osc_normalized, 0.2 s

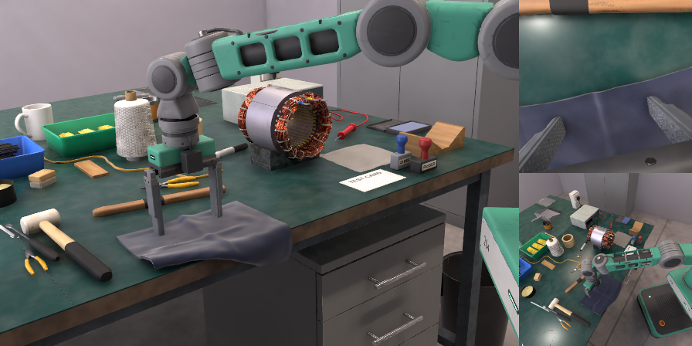R 683 -135 776, 0 0 -100, -71 -70 0, 109. Camera 382 785 1194, 17 -93 -33, -99 -16 -5

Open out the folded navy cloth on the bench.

[0.006, 0.004, -0.013, 0.000, 0.000, 0.000, -0.98]
